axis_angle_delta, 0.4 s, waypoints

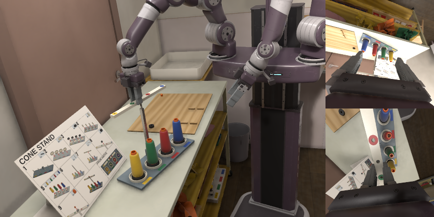R 420 -423 299, 0 0 -100, 11 99 0, 21. L 282 -63 295, 19 -57 -80, 95 31 1, 94. Base. Camera 1331 353 795, -74 -53 -42, -52 84 -13

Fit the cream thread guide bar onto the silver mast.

right position: 0.1 0.0 -2.5; gripper: 1.1
left position: -0.1 0.0 0.0
base: 0.0 0.0 0.1
